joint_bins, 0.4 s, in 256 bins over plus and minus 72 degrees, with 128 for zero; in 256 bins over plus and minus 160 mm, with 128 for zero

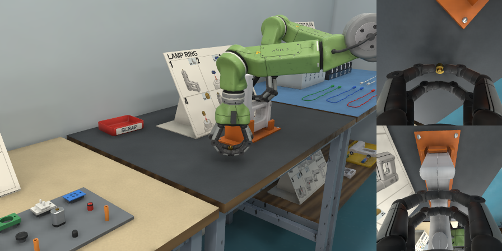R joints -2 -12 44 75 161 114 -2, 515 -101 112, 19 32 -93, -86 51 0, 0, tips 18 -6 129, 18 5 129, -18 6 131, -18 -6 130. L joints -6 15 38 29 30 -98 45, 575 141 18, 0 0 -100, -99 -14 0, 11, tips 19 14 130, 18 -13 130, -18 -6 130, -18 6 130. Torso joints 778. Base. Camera 517 1056 399, 18 -93 -31, -98 -19 1

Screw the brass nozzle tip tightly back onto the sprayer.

128 128 128 128 128 128 128 0 128 128 128 128 128 128 128 128 128 128 128 128 128 125 133 129 130 123 130 0 128 129 129 128 127 129 128 126 129 128 129 129 128 128 128 128
